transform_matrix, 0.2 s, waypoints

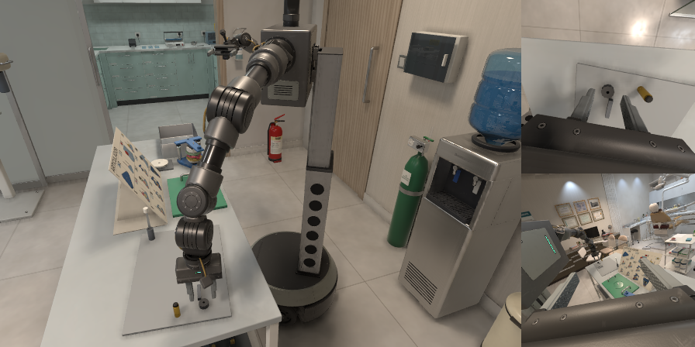R 433 -243 514, -2 100 -7, 100 2 -2, 110. L 148 817 62, 0 0 -100, 93 37 0, 47. Base. Camera -125 1345 749, 19 -85 -48, -98 -22 0
right matrix: 0.021 1.000 -0.017 0.433 0.075 0.015 0.997 -0.243 0.997 -0.022 -0.075 0.514; gripper: 0.110
left matrix: -0.375 0.927 0.000 0.148 0.927 0.375 0.001 0.817 0.000 0.000 -1.000 0.062; gripper: 0.047
base: 0.000 0.000 0.000

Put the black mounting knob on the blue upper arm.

right matrix: 0.020 1.000 -0.017 0.433 0.075 0.015 0.997 -0.243 0.997 -0.022 -0.074 0.514
left matrix: -0.373 0.928 0.001 0.149 0.928 0.373 0.002 0.817 0.002 0.002 -1.000 0.063
